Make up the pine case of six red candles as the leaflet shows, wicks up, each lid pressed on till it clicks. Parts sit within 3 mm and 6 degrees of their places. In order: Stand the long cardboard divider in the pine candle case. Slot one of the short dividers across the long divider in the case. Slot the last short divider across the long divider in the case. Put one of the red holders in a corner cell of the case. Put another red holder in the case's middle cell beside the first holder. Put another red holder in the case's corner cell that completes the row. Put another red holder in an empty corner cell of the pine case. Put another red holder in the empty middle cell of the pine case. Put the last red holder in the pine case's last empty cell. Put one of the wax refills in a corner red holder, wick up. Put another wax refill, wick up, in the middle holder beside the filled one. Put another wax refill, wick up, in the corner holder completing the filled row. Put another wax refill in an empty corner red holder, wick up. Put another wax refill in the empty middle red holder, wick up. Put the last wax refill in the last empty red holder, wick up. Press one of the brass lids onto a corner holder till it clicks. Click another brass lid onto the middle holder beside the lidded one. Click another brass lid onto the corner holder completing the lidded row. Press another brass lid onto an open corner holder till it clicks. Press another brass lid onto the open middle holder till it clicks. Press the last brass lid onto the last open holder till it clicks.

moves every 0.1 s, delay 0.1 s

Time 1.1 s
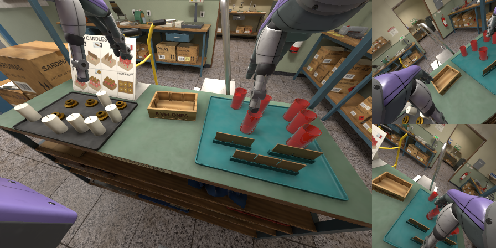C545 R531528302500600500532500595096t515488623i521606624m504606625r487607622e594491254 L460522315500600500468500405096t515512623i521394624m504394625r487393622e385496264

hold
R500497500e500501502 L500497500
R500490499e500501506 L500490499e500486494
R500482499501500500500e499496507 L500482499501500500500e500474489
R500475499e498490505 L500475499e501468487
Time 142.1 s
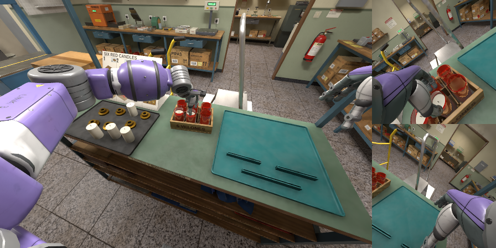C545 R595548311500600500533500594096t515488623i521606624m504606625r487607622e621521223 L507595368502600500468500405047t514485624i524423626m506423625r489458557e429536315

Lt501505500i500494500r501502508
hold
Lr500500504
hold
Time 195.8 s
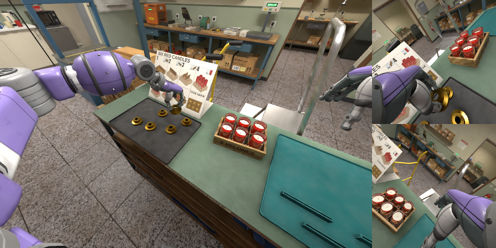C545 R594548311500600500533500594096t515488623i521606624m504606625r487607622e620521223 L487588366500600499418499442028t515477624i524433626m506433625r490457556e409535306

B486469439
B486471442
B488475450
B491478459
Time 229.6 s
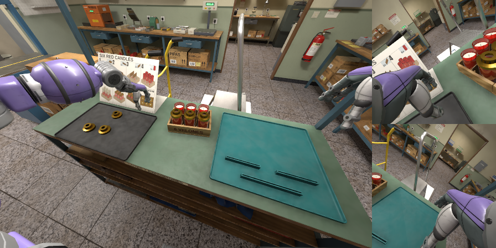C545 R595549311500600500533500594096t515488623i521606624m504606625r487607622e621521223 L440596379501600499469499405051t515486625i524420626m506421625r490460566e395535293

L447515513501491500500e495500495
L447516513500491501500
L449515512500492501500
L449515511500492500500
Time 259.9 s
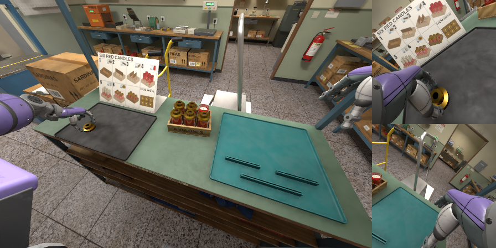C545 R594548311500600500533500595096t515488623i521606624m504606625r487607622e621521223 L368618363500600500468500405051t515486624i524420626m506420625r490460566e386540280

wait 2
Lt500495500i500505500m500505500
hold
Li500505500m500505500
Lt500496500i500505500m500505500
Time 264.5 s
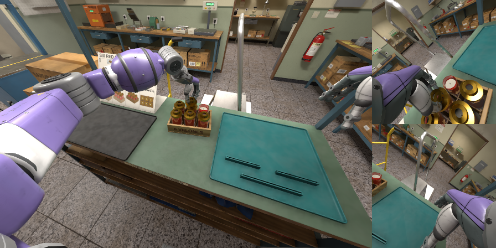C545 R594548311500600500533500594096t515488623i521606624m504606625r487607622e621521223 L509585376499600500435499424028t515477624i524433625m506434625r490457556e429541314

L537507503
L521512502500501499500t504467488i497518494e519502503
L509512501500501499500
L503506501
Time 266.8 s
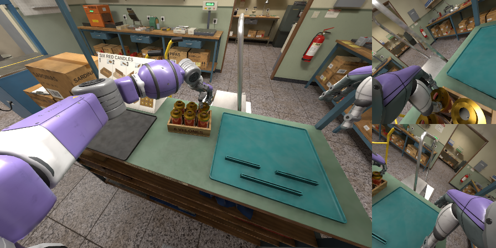C545 R594548311500600500533500595096t515488623i521606624m504606625r487607622e621521223 L523595378501600501432501427028t515477624i524433625m506434625r490457556e445545317

L499515500
L499513500
L499506500
L499498500
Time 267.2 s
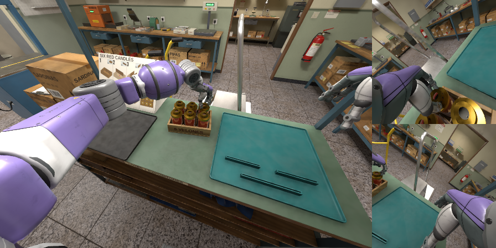C545 R594549311500600500533500595096t515488623i521606624m504606625r487607622e621521224 L523595379501600501432501427028t515477624i524433625m506434625r490457556e445546317

L500490500
L500485500
L500487500
L499494500
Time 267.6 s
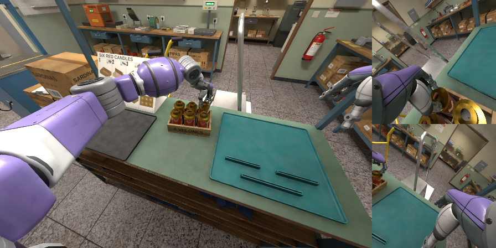C545 R594548311500600500533500595096t515488623i521606624m504606625r487607622e621521223 L523591378501600500432501426028t515477624i524433625m506434625r490457556e444544317

L500497500
hold
hold
hold
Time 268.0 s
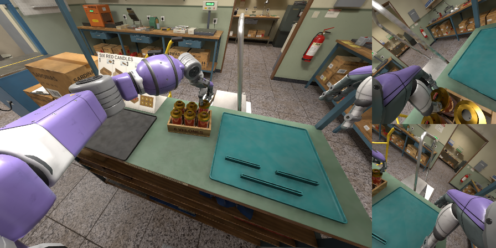C545 R594548311500600500533500594096t515488623i521606624m504606625r487607622e621521223 L523590378501600500432501426028t515477624i524433625m506434625r490457556e444544317

L502505497
L504510495
L503510496e501501500
L501508499
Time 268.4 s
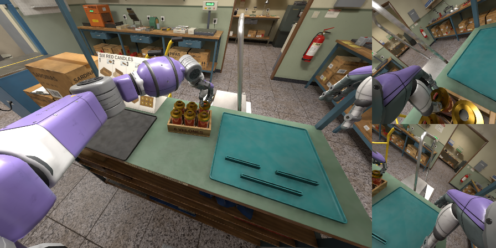C545 R594548311500600500533500594096t515488623i521606624m504606625r487607622e621521223 L524592377501600501432501427028t515477624i524433625m506434625r490457556e444545317

L500505501
L500505500
hold
hold
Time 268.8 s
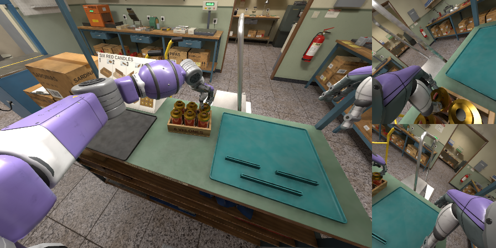C545 R594548311500600500533500594096t515488623i521606624m504606625r487607622e621521223 L524595377501600501432501426028t515477624i524433625m506434625r490457556e445545317

hold
hold
L499501499
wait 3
Lt501483496i499509498m500508497
Lt500501500i500501500m500501500
L500499500i500499500m500499500
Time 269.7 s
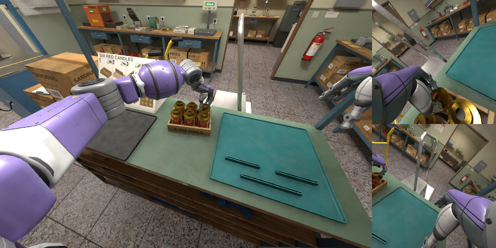C545 R594548311500600500533500594096t515488623i521606624m504606625r487607622e621521223 L524595376501600501432501427029t515477624i524433625m506434625r490457556e444545317

L500498500t500501500i500498500m500498500
L500497500t500501500i500498500m500498500
L500495500t500502500i500497500m500497500
L500495500t500506500i499492500m500491500r500501504
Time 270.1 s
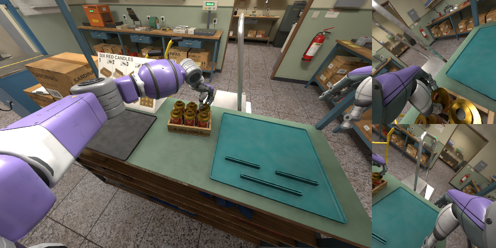C545 R594548311500600500533500594096t515488623i521606624m504606625r487607622e621521223 L524594376501600501432501426034t515480624i525430626m506431625r490457556e444545317

L500496500t500507500i499490500m500489500r500502506
Lt500505500r500503507
Lr500501505
Li500499500r500500504
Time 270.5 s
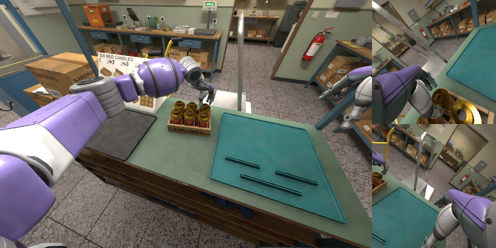C545 R594548311500600500533500594096t515488623i521606624m504606625r487607622e621521223 L524592376501600501432501426051t515486624i524421626m506421625r490460563e444544317

hold
L500498500r500500502
L500489500
L498479500
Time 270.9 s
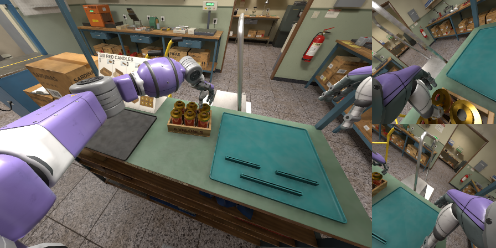C545 R594548311500600500533500594096t515488623i521606624m504606625r487607622e621521223 L524592376501600500432501426052t515487624i524420626m506420625r490459566e444544317

L490470499
L478466498500501501500
L464470498
L455480496499502500500
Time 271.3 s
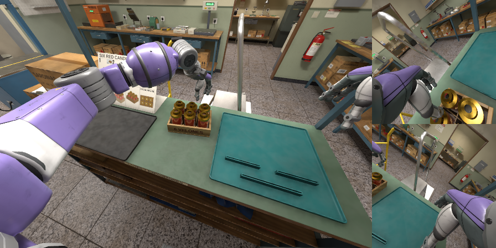C545 R594548311500600500533500595096t515488623i521606624m504606625r487607622e621521223 L515577376500600501432501427052t515487624i524420626m506420625r490460566e436538317

L449483496e458491489
L449483496499502500500e460490487
L449483496e462491485
L450483496499502500500
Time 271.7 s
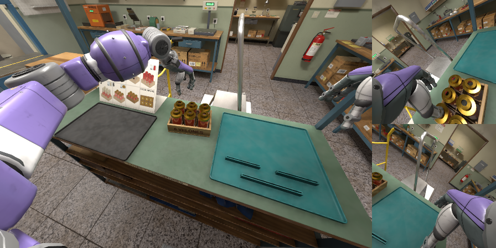C545 R594548311500600500533500595096t515488623i521606624m504606625r487607622e621521223 L493570374500600501430500429052t515487624i524420626m506420625r490460566e418534311

L450483496
L451483496500502500500
L450484496
L450484496499501501500
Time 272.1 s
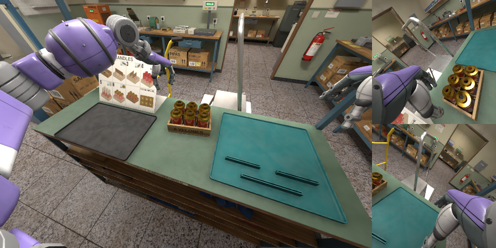C545 R594548311500600500533500595096t515488623i521606624m504606625r487607622e621521223 L474563372500600501428501431052t515487624i524420626m506420625r490460566e408533305

L450484496499502501500
L449483496
L450483496499502500500
L451483496e485491484
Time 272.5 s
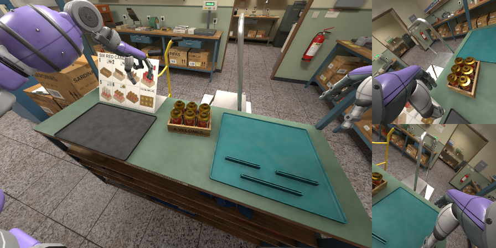C545 R594548311500600500533500595096t515488623i521606624m504606625r487607622e621521223 L449555370500600500426500433052t515487624i524420626m506420625r490460566e396530295

L453484497500501500500
L458487497500501500500
L468490498
L479493498500501501500
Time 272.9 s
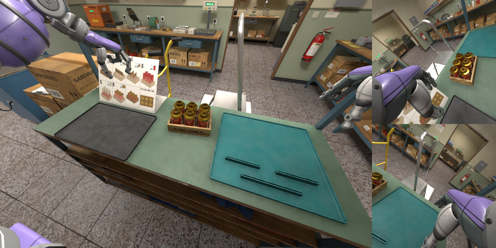C545 R594548311500600500533500595096t515488623i521606624m504606625r487607622e621521223 L431549369500600500425500434052t515487624i524420626m506420625r490460566e392527289

L489496499
L496498500
L499500500
hold
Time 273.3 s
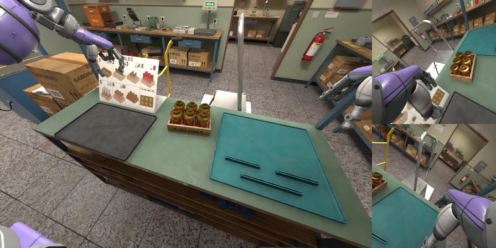C545 R594548311500600500533500594096t515488623i521606624m504606625r487607622e621521223 L428548369500600500425500434052t515487624i524420626m506420625r490460566e391527289

L500500500
hold
hold
hold
